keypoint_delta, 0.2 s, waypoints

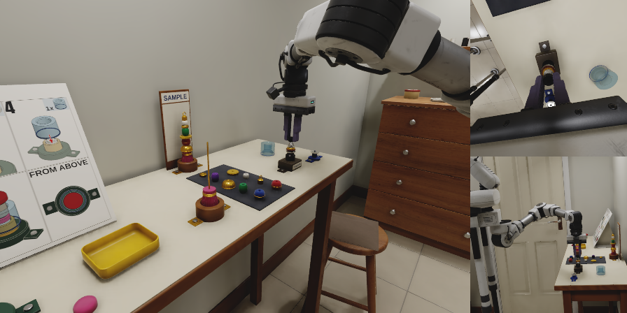R 168 192 747, 0 100 0, -74 0 67, 17. Camera 291, 0 32 95, 100 0 0

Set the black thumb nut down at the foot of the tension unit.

R499499500500500512499500489
